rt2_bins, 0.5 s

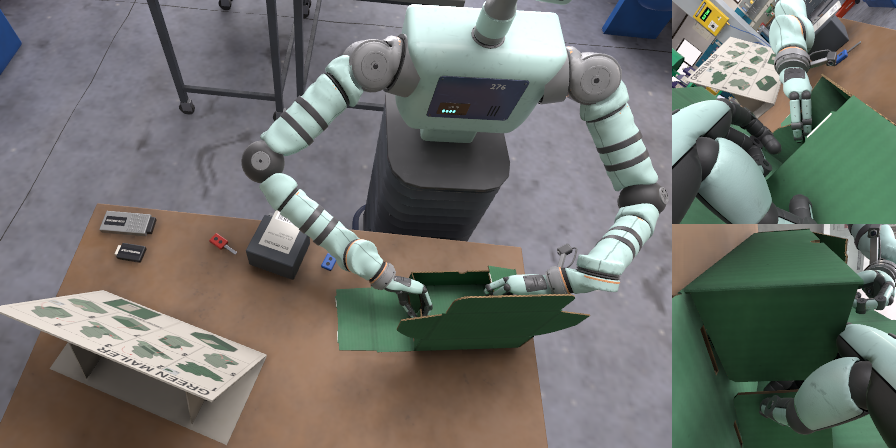R 488 -93 36, 64 31 -70, -8 94 34, 0, tips 13 33 104, 17 45 104, 4 46 105. L 465 67 112, 3 -30 -95, -8 95 -30, 26, tips 13 -12 91, 13 -65 92, 5 -37 63. Base. Camera 849 -314 1023, -52 2 -86, -3 100 4

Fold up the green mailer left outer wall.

0 128 128 128 128 128 128 255 128 128 128 128 128 128 128 128 128 129 120 97 129 128 128 183 128 127 128 128 128 128 128 129 128 128 128 128
